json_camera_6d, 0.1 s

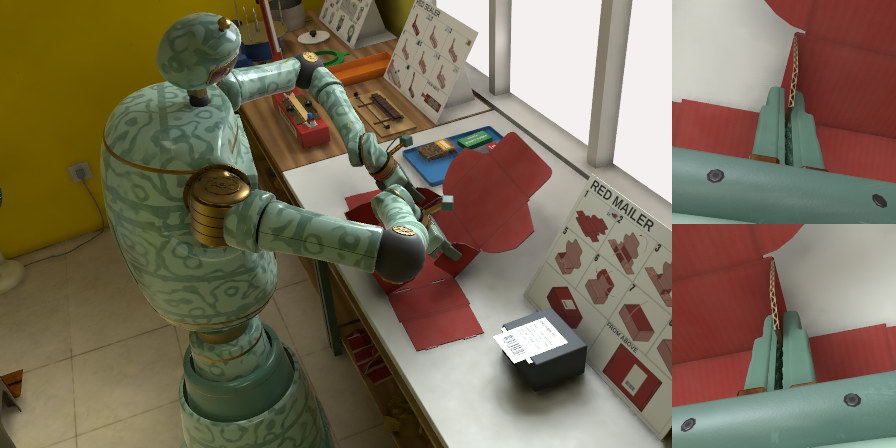R 262 65 1561, 69 48 54, 24 55 -80, 2. L 206 -67 1755, 69 51 52, 22 53 -82, 2. Base. Camera 1845, -13 -81 -58
{"right": {"position": [0.262, 0.065, 1.561], "rotation": [0.681, -0.683, -0.264, 0.238, 0.548, -0.802], "gripper": 0.002}, "left": {"position": [0.206, -0.067, 1.755], "rotation": [0.695, -0.673, -0.254, 0.218, 0.533, -0.817], "gripper": 0.002}, "base": [0.000, 0.000, 0.000]}

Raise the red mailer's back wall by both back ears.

{"right": {"position": [0.258, 0.066, 1.561], "rotation": [0.644, -0.709, -0.289, 0.237, 0.543, -0.805], "gripper": 0.000}, "left": {"position": [0.202, -0.067, 1.755], "rotation": [0.658, -0.702, -0.273, 0.223, 0.528, -0.819], "gripper": 0.017}, "base": [0.000, 0.000, 0.000]}
